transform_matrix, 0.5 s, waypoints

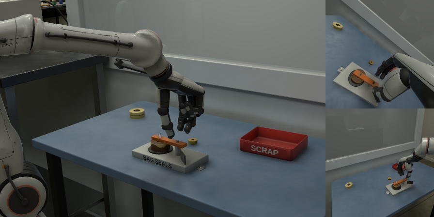R 521 -79 106, 0 0 -100, 100 5 0, 36, tips 21 38 177, 34 95 178, 9 96 178, -14 57 94, -30 55 84. Base. Camera -379 -959 569, 66 69 -30, 71 -70 -5
matrix: -0.055 0.998 0.002 0.521 0.998 0.055 -0.002 -0.079 -0.002 0.002 -1.000 0.106; gripper: 0.036; thumb: 0.021 0.038 0.177; index: 0.034 0.095 0.178; middle: 0.009 0.096 0.178; ring: -0.014 0.057 0.094; little: -0.030 0.055 0.084
base: 0.000 0.000 0.000

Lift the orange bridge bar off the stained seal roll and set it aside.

matrix: -0.055 0.998 0.000 0.522 0.998 0.055 -0.003 -0.078 -0.003 0.000 -1.000 0.067; little: -0.030 0.056 0.084
